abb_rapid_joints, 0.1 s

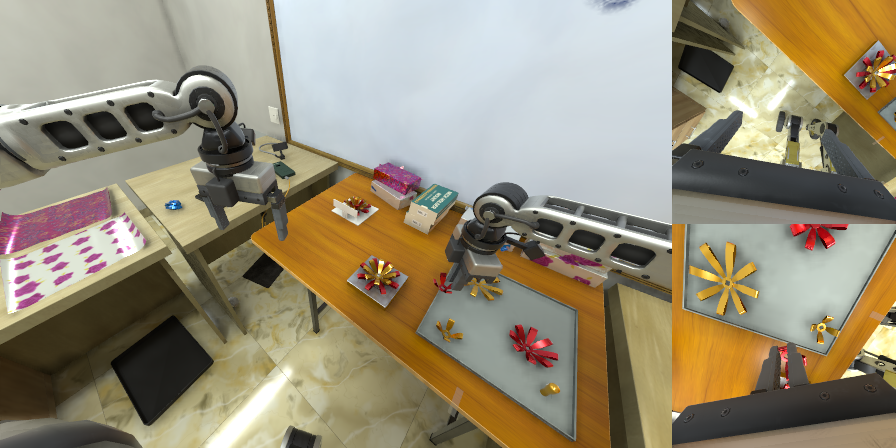R joints 80 38 -92 92 -98 83 -42, 473 -168 101, -1 0 -100, -99 -12 1, 11. L joints 98 61 -86 117 -81 98 -123, 382 243 254, 0 0 -100, 0 -100 0, 110. Torso joints 361. Base. Camera 122 20 523, 74 18 -65, 24 -97 0
T_ROB_R: MoveAbsJ [79.8,37.6,-91.6,91.7,-98.2,82.9,-42.5], vmax, fine, tool0;
T_ROB_R: g_MoveTo 11.0;
T_ROB_L: MoveAbsJ [97.7,60.6,-85.5,117.2,-81.4,98.2,-122.5], vmax, fine, tool0;
T_ROB_L: g_MoveTo 110.0;
Set_torso [361.1];
Set_base [0.0,0.0,0.0];

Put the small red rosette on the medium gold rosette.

T_ROB_R: MoveAbsJ [79.8,28.8,-91.4,86.0,-98.7,83.2,-43.3], vmax, fine, tool0;
T_ROB_R: g_MoveTo 8.0;
